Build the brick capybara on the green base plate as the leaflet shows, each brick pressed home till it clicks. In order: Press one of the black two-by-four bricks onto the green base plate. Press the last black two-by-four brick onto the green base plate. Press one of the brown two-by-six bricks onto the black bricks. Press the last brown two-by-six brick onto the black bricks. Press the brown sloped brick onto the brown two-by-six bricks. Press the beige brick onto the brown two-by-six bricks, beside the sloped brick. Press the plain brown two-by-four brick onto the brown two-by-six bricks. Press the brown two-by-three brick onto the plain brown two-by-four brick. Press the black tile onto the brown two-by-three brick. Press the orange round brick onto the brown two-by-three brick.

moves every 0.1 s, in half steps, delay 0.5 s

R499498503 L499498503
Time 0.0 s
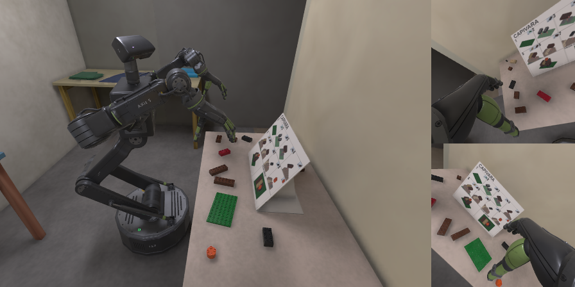C532 R500589404500600501598500520096t515488623i521606624m504606625r487607622l472604602e410572383 L497594518500600500402500480096t515512623i521394624m504394625r487393622l472396602e456554589

hold
Li501500500r500511501l500502501
Li502500500m501500500r500542494l502524507
Li502500500m502500500r502564467l506554496
Lr503552448l507562468
Lr502525456l504538454
Ll502512463
Lr500500495l500499483
Lt500499500i501501500m500501500r500499495
L501504502500502500500t500497501i500505501m500502500l500500497
L504510503500508500500t500487503i500509503m500507501r500500496l501500497
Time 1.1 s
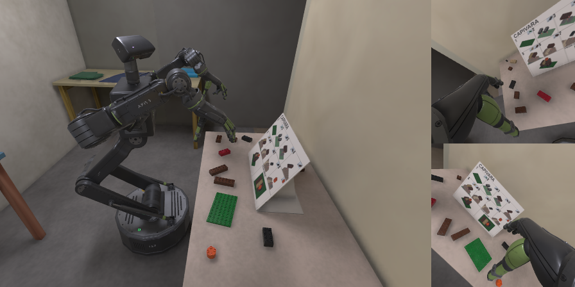C532 R500589404500600501598500520096t515488623i521606624m504606625r487607622l472604602e410572383 L497594518500600500402500480096t515512623i523394624m506394625r490460581l478458587e456554589

L513528509500514500500t500492502i500504501m500502500r500500499l501500499
L530546516499522498500t500499500i501500500m500502500
L547560523499526498500i500498499l500500501
L561566528500528500500
L567568531500528500500
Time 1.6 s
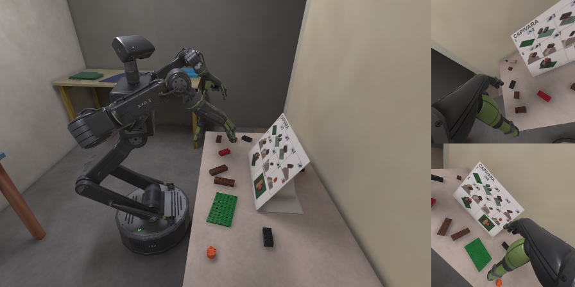C532 R500589404500600501598500520096t515488623i521606624m504606625r487607622l472604602e410572383 L498594518500600501402500482096t515510624i524398625m506395625r490460567l478461560e457555589

L570566532499528498500t500501500e507554528
L572566531499528498500e504548522
L572566531499528498500e507552514
L572566533499528498500
L571566534499528498500
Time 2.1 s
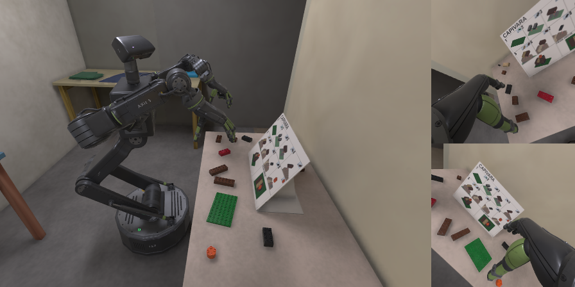C532 R500589404500600501598500520096t515488623i521606624m504606625r487607622l472604602e410572383 L509609523499600501400499504091t515507624i523403627m506398625r490460566l479461559e460569598

L570566532499526498500
L571564530499526498500
L568564529502528499500
L563566529501528497500
L552564523499526498500
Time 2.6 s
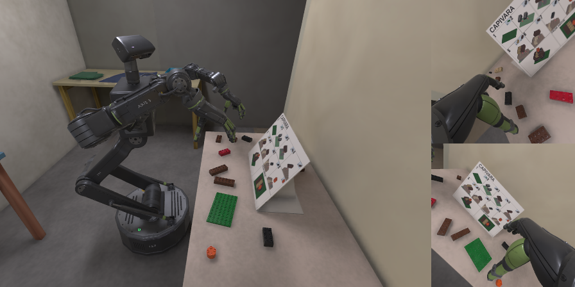C532 R500589404500600501598500520096t515488623i521606624m504606625r487607622l472604602e410572383 L527626530500600500404499528092t515508624i523403627m506398625r490460566l479461559e461581602

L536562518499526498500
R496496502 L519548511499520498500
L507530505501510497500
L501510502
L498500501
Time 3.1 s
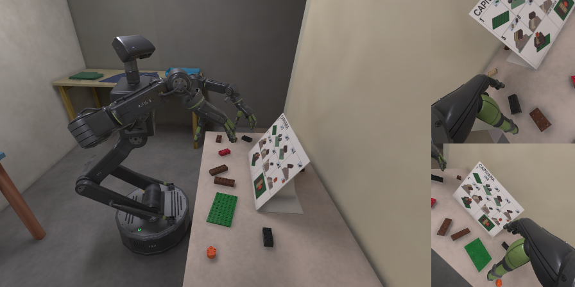C532 R500589404500600501598500520096t515488623i521606624m504606625r487607622l472604602e410572383 L546644538500600501414499552092t515508624i523403627m506398625r490460566l479461559e465596596

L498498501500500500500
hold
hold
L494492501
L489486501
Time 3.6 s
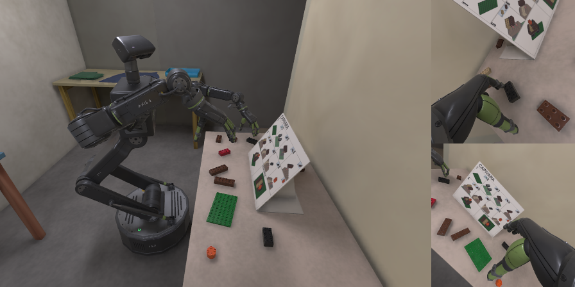C532 R500589404500600501598500520096t515488623i521606624m504606625r487607622l472604602e410572383 L552656540500600500423500563092t515508624i523403627m506398625r490460566l479461559e466604590

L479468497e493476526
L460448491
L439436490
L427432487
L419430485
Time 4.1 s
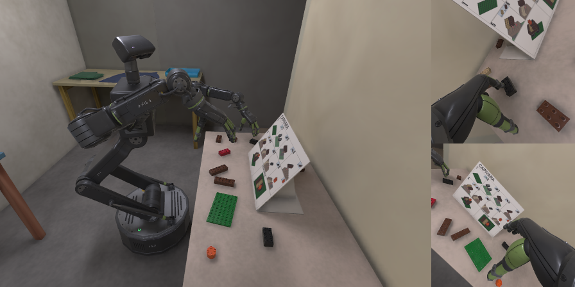C532 R500589404500600501598500520096t515488623i521606624m504606625r487607622l472604602e410572383 L551656540500600500423500563092t515508624i523403627m506398625r490460566l479461559e466604590

L418430483
L419430485
L421430486499502503500e480458528
L433432487e483458520
L450438489e487462511
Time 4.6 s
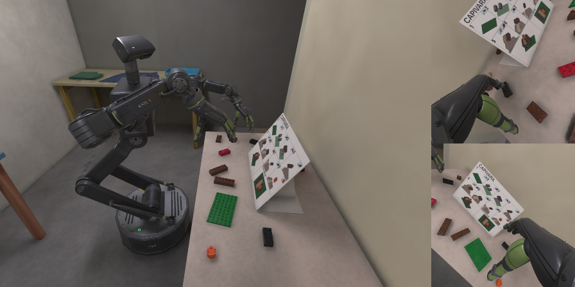C532 R500589404500600501598500520096t515488623i521606624m504606625r487607622l472604602e410573383 L537641538501600501423500563092t515508624i523403627m506398625r490460566l479461559e461593604

L470456495
L486476498
L496490502
hold
hold
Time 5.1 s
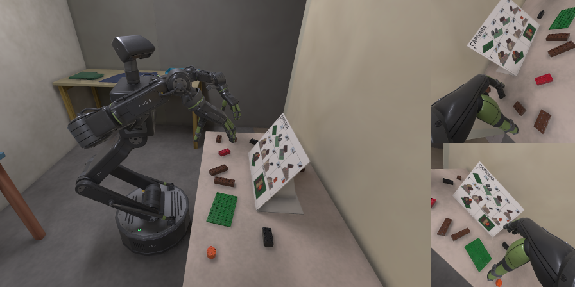C532 R500589404500600501598500520096t515488623i521606624m504606625r487607622l472604602e410572383 L517623534501600501423500564092t515508624i523403627m506398625r490460566l479461559e455583612

hold
hold
hold
L496498502
hold
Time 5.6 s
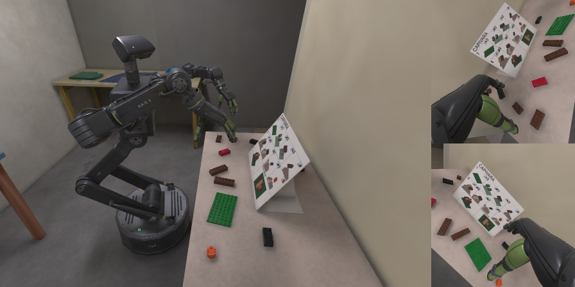C532 R500589404500600501598500520096t515488623i521606624m504606625r487607622l472604602e410572383 L515618533500600501423499564092t515508624i523403627m506398625r490460566l479461559e455581612

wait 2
B502497498
B506489493
B512477485
L504500494500500500500 B518466478
B522457473
B526450469
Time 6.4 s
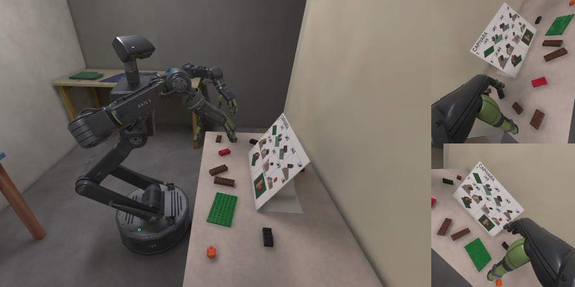C532 R499588404500600501598500520096t515488623i521606624m504606625r487607622l472604602e410572383 L515618533500600501423500564092t515508624i523403627m506398625r490460566l479461559e456581612

B528445466
B528444464
L497498504 B528444464
B527447466
B524453470
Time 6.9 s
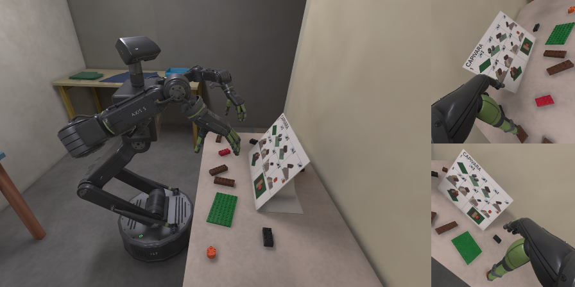C532 R503589378500600501599500511096t515488623i521606624m504606625r487607622l472604602e412573364 L529618505500600500429500570092t515508624i523403627m506398625r490460566l479461559e477581588

B520461475
B515470481
B510481487
B505492494
hold
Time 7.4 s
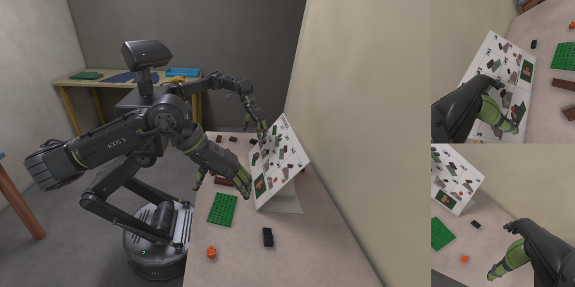C532 R505589337500600501600500498096t515488623i521606624m504606625r487607622l472604602e412572337 L547618460500600501438499579092t515508624i523403627m506398625r490460566l479461559e506581551

hold
hold
hold
hold
hold
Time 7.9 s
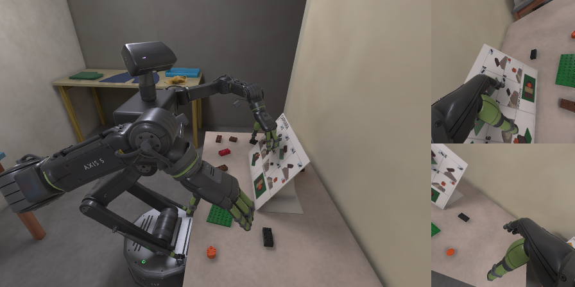C532 R503589325500600501600500494096t515488623i521606624m504606625r487607622l472604602e411572328 L551618446500600500442500581093t515508624i523402627m506398625r490460566l479461559e513581538

hold
hold
hold
hold
Rr500499500
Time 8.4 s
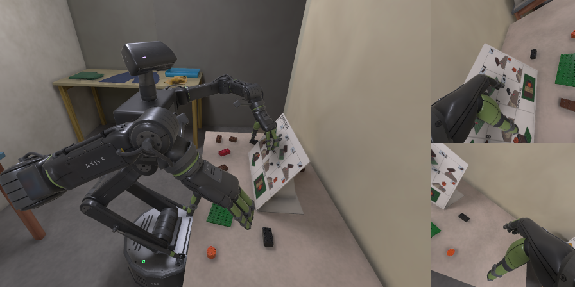C532 R504589325500600501600500494096t515488623i521606624m504606625r487607622l472604602e411573328 L551618446500600500442500581093t515508624i523402627m506398625r490460566l479461559e514581538

Ri501500500m501500500r500482501l500495503
Ri502500500r501452490l503467506
Rm502500500r502437461l507440489
Ri502500500r502455449l507442460
Rr501481459l502469454
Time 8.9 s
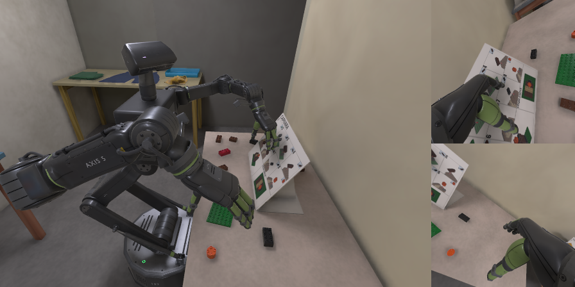C532 R504589325500600501600500494096t515488623i521606624m504606625r487607622l472604602e411572328 L551618446500600500442500581093t515508624i523402627m506398625r490460566l479461559e514581538

Rr501498483l500494469
Rl501502489
Rt500504501i500496501m500495500r500501495l501501496
R498498505500496500500t500506502i500494502m500497501 L497498504500496500500
R498498510500490500500t500502501i500497501m500497500 L494498510500490500500
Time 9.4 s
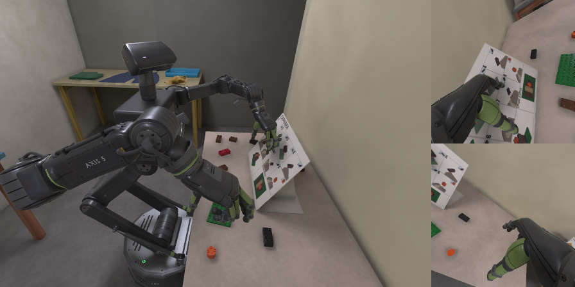C532 R504589325500600501600500494096t515488623i524605624m506606625r489540574l478537572e411572328 L551618446500600500442500581093t515508624i523402627m506398625r490460566l479461559e514581538

R497498521500480500500t500501500m500498500r500500499 L484498521500482500500
R495496536500472500500 L471498537500476500500
R494496555500470500500 L458498555500472500500
R493498571500468500500 L447498569500472500500
R495498579500468500500 L445498579500480500500
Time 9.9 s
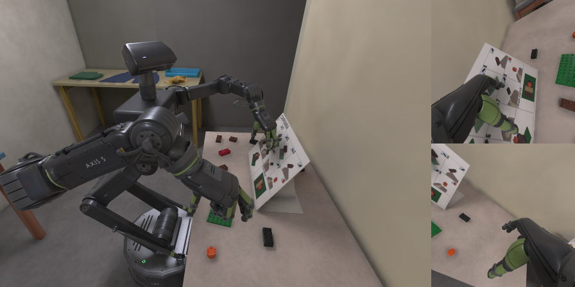C532 R504589326500600501600500498095t515492624i524601626m506603626r490540566l479539560e412573328 L551618447500600500439500579093t515508624i523402627m506398625r490460566l479461559e513581539

R497498580500468500500 L445498583500488500500
R501498578500470500500 L452500584e444500575
R505502573500470500500 L461504582
R511518566501468502500 L469514582501500502500
R517536561501468502500 L479528580
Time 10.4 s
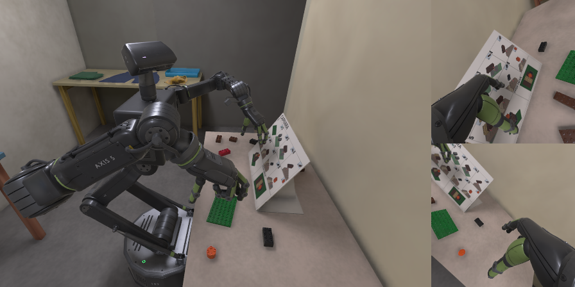C532 R502589338500600501597500523094t515492624i524601626m506601626r490540566l479539560e414576326 L541618460500600500423500564093t515508624i523402627m506398625r490460566l479461559e508579549

R522552554500468500500 L495536579
R529562546500470500500 L505540578
R537566538500470500500e564568495 L516542577
R542568530502468499500 L528544573
R547568523500468500500 L540542572
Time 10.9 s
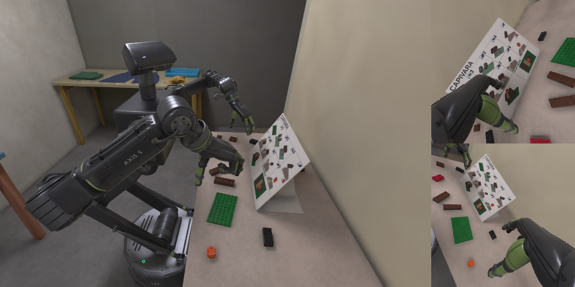C532 R504591358499600501586500550094t515492624i524601626m506601626r490540566l479539560e423582323 L530621482501600500421500561093t515508624i523402627m506398625r490460566l479461559e493581569

R553568516500470500500 L549542572
R560566508500470500500 L562542570
R566568503500468500500 L567542567
R570566497500468500500 L571542563
R574568492500470500500 L573542562
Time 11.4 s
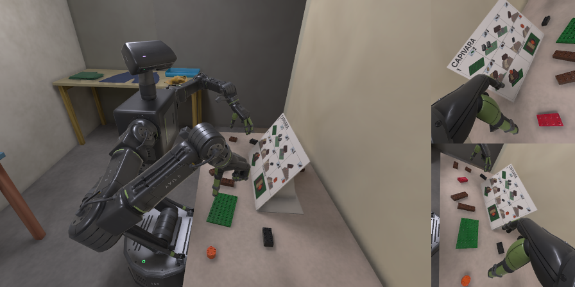C532 R513609369499600501568500574094t515492624i524601626m506601626r490540566l479539560e439597322 L534632502500600500421500561093t515508624i523402627m506398625r490460566l479461559e476589581

R574568488499470498500 L564540553501500497500
R573566486497468499500 L552538541
R564564486499468498500 L532538524
R552564488499470498500 L516536514e513504494
R531564491499474498500 L504524504
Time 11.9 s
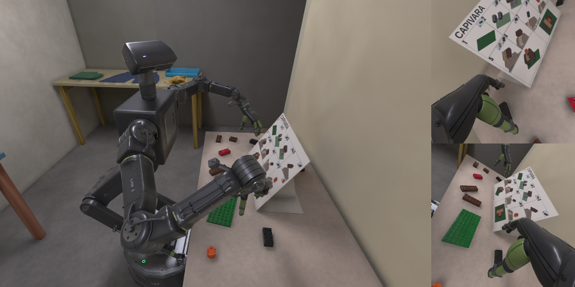C532 R531628370498600501543500590094t515492624i524601626m506601626r490540566l479539560e459614329 L552644520499600500421499562093t515508624i523402627m506398625r490460566l479461559e474593583

R517560494499478498500 L501510502
R507544496499488498500 L497502499
R499526498 L497500499
R497510499
hold
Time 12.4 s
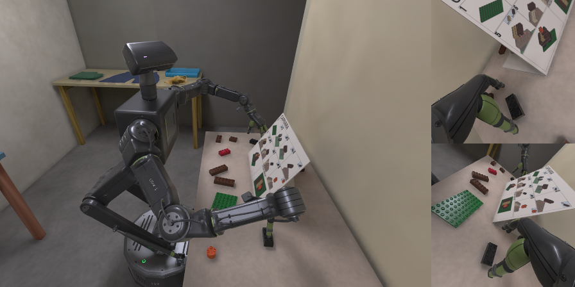C532 R549649367498600501513500599094t515492624i524601626m506601626r490540566l479539560e479621342 L563655528500600500421500562093t515508624i523402627m506398625r490460566l479461559e479597580

hold
hold
R498498501
hold
R496496502 L497496499
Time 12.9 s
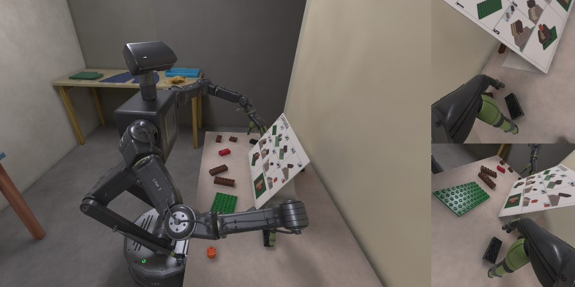C532 R550656366499600500508500600094t515492624i524601626m506601626r490540566l479539560e480623344 L563656528500600500421500562093t515508624i523402627m506398625r490460566l479461559e479597580

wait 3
L499508498t500495500i500499499m500505500
L499518498500498500500i500499499
L498528501i501498499
L498532501t500496500i501496498m500505500
L497530499t500495500i501496498
L497522499i500492498m501505500
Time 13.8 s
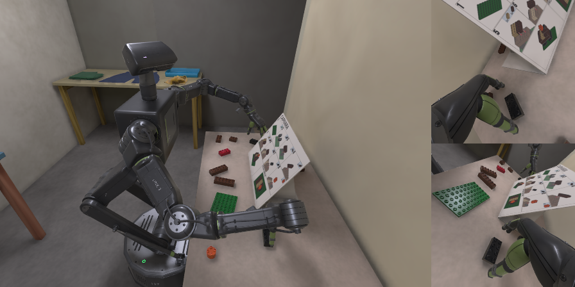C532 R550656366499600500508500600094t515492624i524601626m506601626r490540566l479539560e480623344 L563656528500600500421500562092t515508624i523402627m506398625r490460566l479461559e479597580

Lt500496500i500491498m501505500
L498500501t500496500m500505500
Lt500496500m500505500
Lt500496500m500505500
Lt500496500m500505500
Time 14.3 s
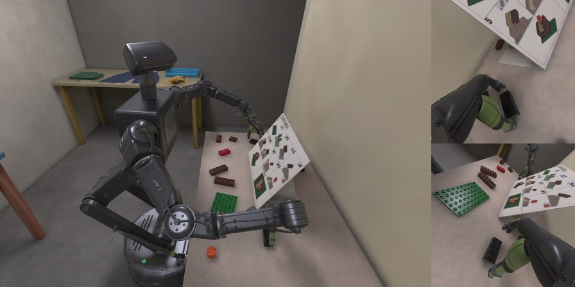C532 R550656366499600500508500600094t515492624i524601626m506601626r490540566l479539560e480623344 L562664528500600500421500561079t515499625i524405627m506406625r490460566l479461559e480599579

Lt500496500m500505500
Lt500496500m500505500
Lt500496500i500501500m500502499
Lt500483499i500507502m500508499r500499498l500500498
Lt501471496i499513503m500514497r500500497l501500497
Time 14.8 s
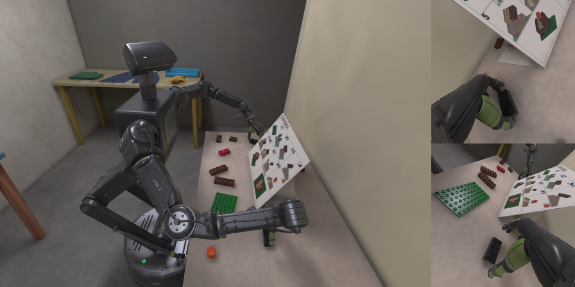C532 R550656366499600500508500600094t515492624i524601626m506601626r490540566l479539560e480623344 L562665528500600500421500561073t515494625i523398626m506414625r490460566l479461559e480600579

Lt502468494i499512502m499517496
Lt501470494i500511501m499521495r500500497l501499497
Lt500470493i500509500m500525494r500500497
Lt500470493m500526494l500500498
Lt500469492r500500497l500500498
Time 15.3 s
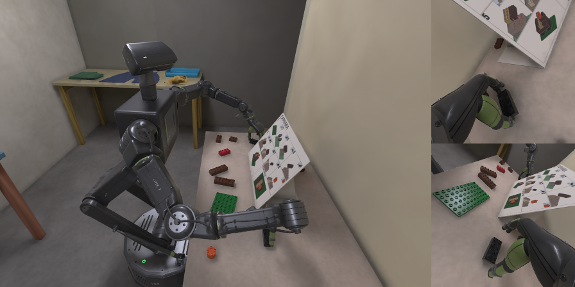C532 R550656366499600500508500600094t515492624i524601626m506601626r490540566l479539560e480623344 L562665528500600500421500561066t515491625i523402627m506416625r490460566l479461559e480600579

hold
Lr500499497l500499498
hold
hold
L497492499t499469493r500499498l500499499
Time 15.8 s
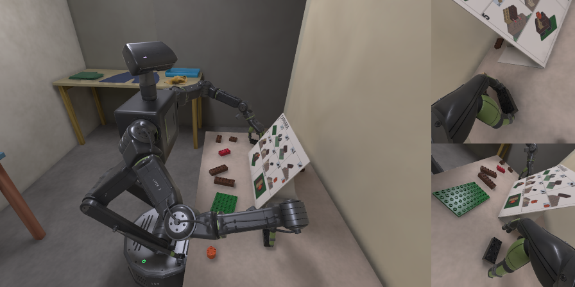C532 R550656366499600500508500600094t515492624i524601626m506601626r490540566l479539560e480623344 L562665528500600500421500561058t517486625i523412628m506414626r490460561l479460555e480600579

L497482499
L498462501
L497444499r500499499
L495434494500498500500
L488432486500496500500
L478432473500494500500
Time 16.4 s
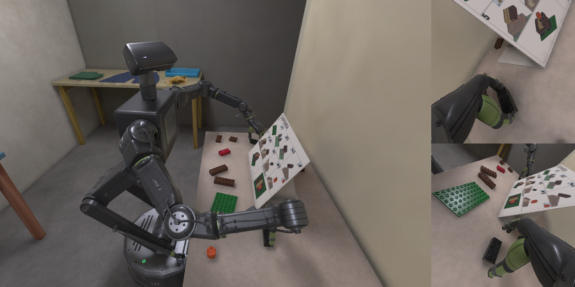C532 R550656366499600500508500600094t515492624i524601626m506601626r490540566l479539560e480623344 L562664528500600500421500561058t516486624i523412628m506414626r490459557l478459552e480599579

L466430459500494500500
L454432443500494500500e496472500
L446436431498492501500
L442448424499492503500
L443464421501494502500
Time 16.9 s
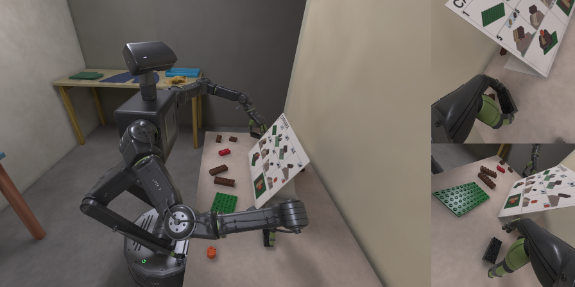C532 R550656366499600500508500600094t515492624i524601626m506601626r490540566l479539560e480623344 L561649526500600500419500559058t516486624i523412628m506414626r490458556l478458551e478595581

L445480420500494500500
L444492419498494501500
L446498418498494501500
L447498417500492500500
L449498416501492502500t499469492r499499500l500500499e561482452
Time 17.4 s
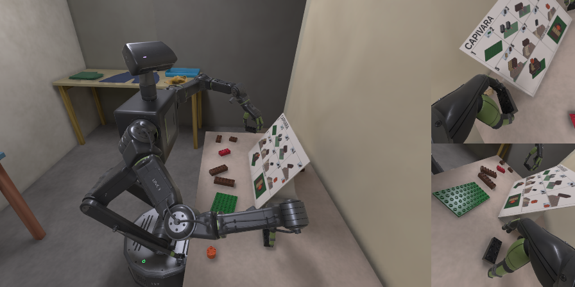C532 R550656366499600500508500600094t515492624i524601626m506601626r490540566l479539560e480623344 L548633509500600501416500553058t516486624i523412628m506414626r490458556l478458551e479589580

L453498414499494503500e564478441
L457500414498494501500
L460500415500492500500
L461498412500492500500
L464498411498494501500
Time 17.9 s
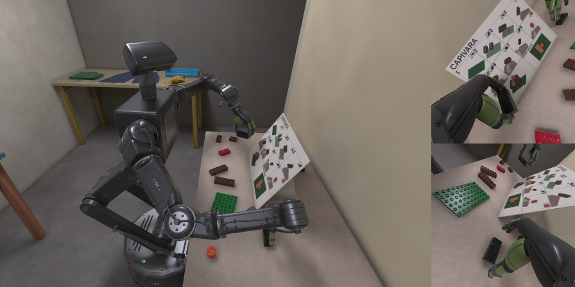C532 R550656366499600500508500600094t515492624i524601626m506601626r490540566l479539560e480623344 L535631489501600501413500549058t516486624i523412628m506414626r490458556l478458551e488588574

L467498411498494501500e549482393
L470498412500492500500e542480387
L473498411500492500500e533486383
L477498409500494500500e523490386
L479500408500494500500e515494387
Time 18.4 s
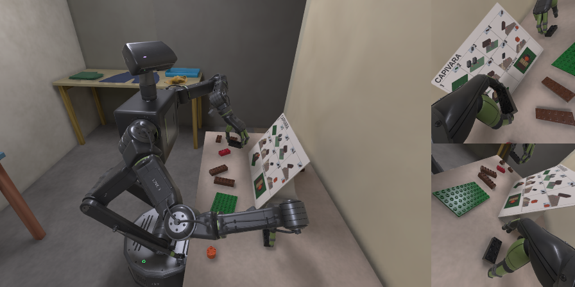C532 R550656366499600500508500600094t515492624i524601626m506601626r490540566l479539560e480623344 L523631465500600501409500542058t515486624i523412628m506414626r489457556l478458551e507583553

L480502407498494501500e506496390
L482516406497494499500e500508393
L483532408499492498500
L486548413499492498500
L488560419499494498500e488564412
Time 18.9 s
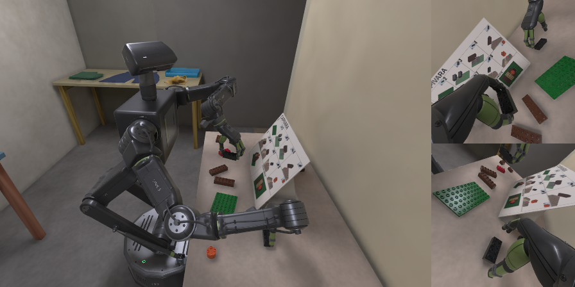C532 R550656366499600500508500600094t515492624i524601626m506601626r490540566l479539560e480623344 L516631438500600501407499536058t515486624i523412628m506414626r489457556l478458551e518578516

Re500500500 L492566435498494501500e485578429
Re500500500 L492566453498494501500e485584447
L496562473499494498500e485588470
L496556488499496498500e486584485
L498540496e488558490
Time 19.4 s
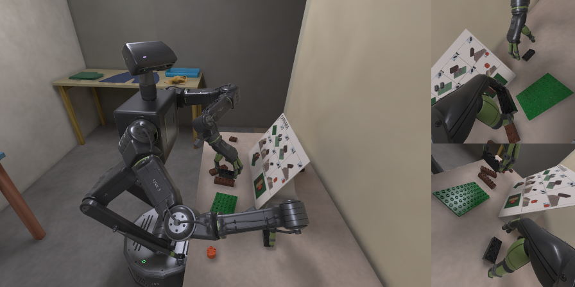C532 R550656366499600500508500600094t515492624i524601626m506601626r490540566l479539560e480623344 L512640412500600501404500529058t515486624i523412628m506414626r489457556l478458551e516586489

L498524501e493538499
hold
L499500503
hold
hold
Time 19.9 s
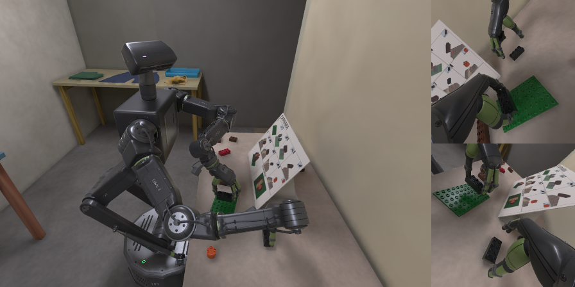C532 R550656366499600500508500600094t515492624i524601626m506601626r490540566l479539560e480623344 L510657402500600501403499525058t515486624i523412628m506414626r489457556l478458551e512607481

hold
hold
hold
L498498505
hold
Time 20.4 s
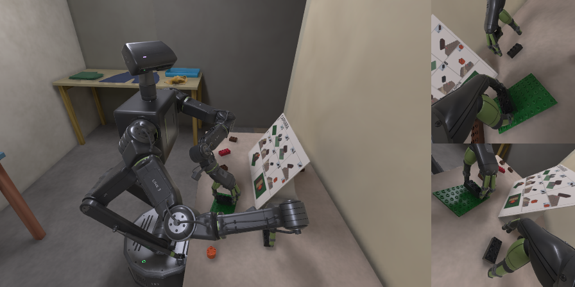C532 R550656366499600500508500600094t515492624i524601626m506601626r490540566l479539560e480623344 L510659402500600500403500525058t515486624i523412628m506414626r489457556l478458551e512609481

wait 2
L496498497504500498500
L494498496505502497500
L494500496505502497500
L496502497504502498500
L497506499
L498510501e495520498
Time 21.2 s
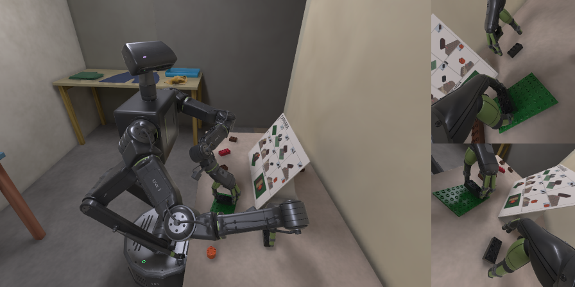C532 R550656366499600500508500600094t515492624i524601626m506601626r490540566l479539560e480623344 L510659402500600500403500525058t515486624i523412628m506414626r489457556l478458551e512609481

L498510501e494528501
L498508501e494520496
Le497510499
hold
hold
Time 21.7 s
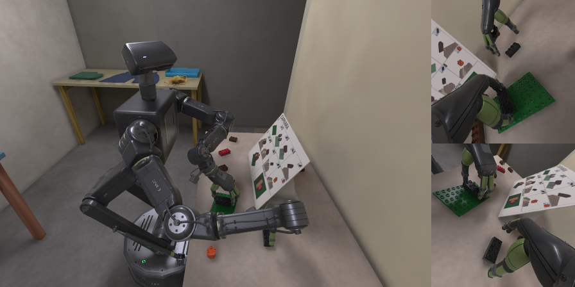C532 R550656366499600500508500600094t515492624i524601626m506601626r490540566l479539560e480623344 L510660401502600504404500526058t515486624i523412628m506414626r489457556l478458551e511609479

hold
L499496503t501470493i499506500
L499494503
L499494503
hold
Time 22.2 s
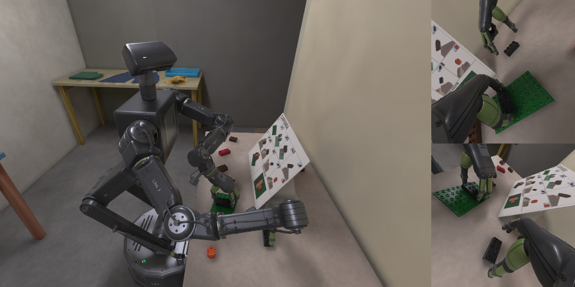C532 R550656366499600500508500600094t515492624i524601626m506601626r490540566l479539560e480623344 L510662401502600504403501526058t515486624i523412628m506414626r489457556l478458551e510613479

L499498503t501471494i500505501m501525494
L499500503
L499502503
L497502504
hold
hold
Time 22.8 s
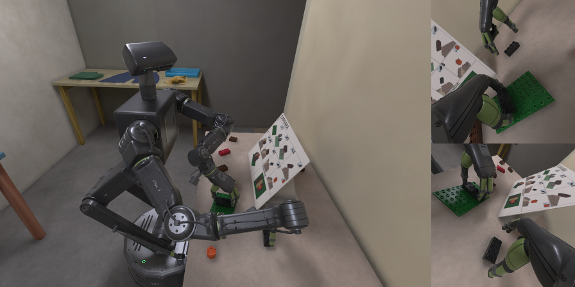C532 R550656366499600500508500600094t515492624i524601626m506601626r490540566l479539560e480623344 L510661401502600504403500526058t515486624i522412628m506414626r489457556l478458551e510613479

L498506501
L498510501t501469493i499506500
L499514503
L499520503e493522499
L499522503e489534501
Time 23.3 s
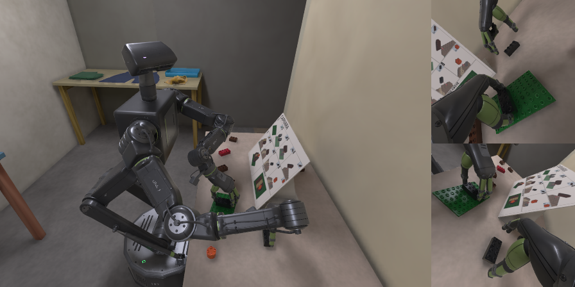C532 R550656366499600500508500600094t515492624i524601626m506601626r490540566l479539560e480623344 L510662402502600504403501526058t515486624i523412628m508414625r489457556l478458551e510613479

L499524503t503467492i500506500m498522495e490532503
L499524503
L499524503
hold
hold
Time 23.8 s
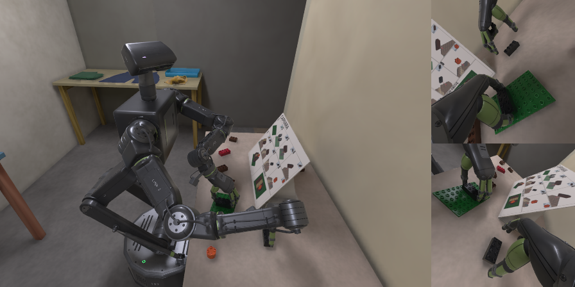C532 R549656366499600500508500600094t515492624i524601626m506601626r490540566l479539560e480623344 L510663401502600503403501526058t515486624i523413628m508414625r489457556l478458551e509616480

L500526504
L500530504
L500532504
L502532504
L502534504
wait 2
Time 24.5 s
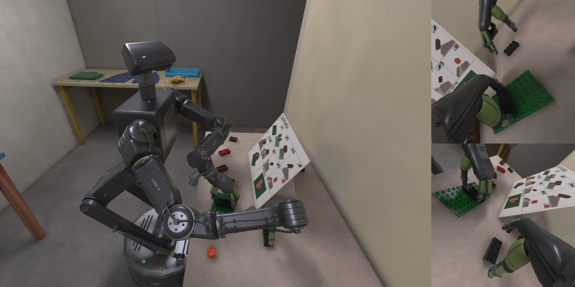C532 R549656366499600500508500600094t515492624i524601626m506601626r490540566l479539560e480623344 L510663401503600503404503526058t514486624i522412628m506413625r489457556l478458551e509618480

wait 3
L501506502502500504500t502483498i500503501m500512499
L502512504504500504500t501500500i500501500m500501500
L502508504t500502500i499498500m500498500
L498502505t500503500i500496500m500496500
Lt500510500i500491499m500495500r500501502l500501501
L500498504t501512500i501486497m500496500r500500504l501502505
